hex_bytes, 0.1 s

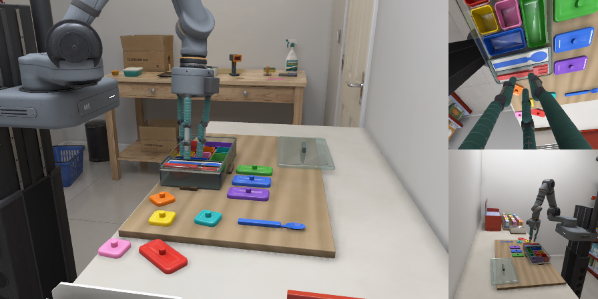R -84 300 856, -6 99 -16, 94 11 33, 33. Base. Camera 409, 0 33 95, 100 0 0

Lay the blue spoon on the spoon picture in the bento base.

6F18738317DC833819BDA800800800
